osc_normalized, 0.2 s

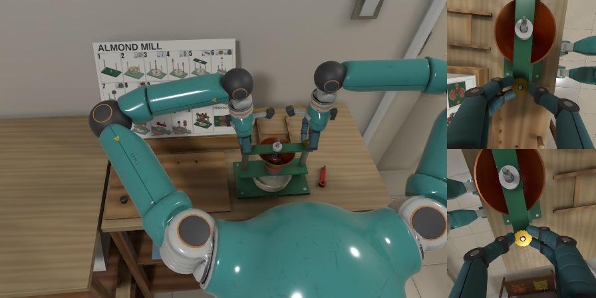R 402 -109 177, 0 -1 -100, 99 -16 0, 18, tips 0 -17 145, 12 16 146, -12 19 146. L 403 71 177, 4 -16 -99, -100 0 -4, 18, tips 0 18 145, 12 -19 146, -12 -16 146. Base. Camera -191 206 890, 63 -8 -77, -9 -100 2

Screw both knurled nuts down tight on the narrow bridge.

[0.000, 0.001, -0.001, 0.001, 0.001, -0.169, 0.95, 0.000, 0.000, 0.000, 0.000, 0.006, 0.007, 0.000, -0.004, -0.007, 0.000, 0.000, 0.000, 0.000, -0.004, -0.174, 0.94, 0.000, 0.000, 0.000, 0.000, 0.006, 0.000, 0.000, -0.006, 0.005, 0.000, 0.000, 0.000]
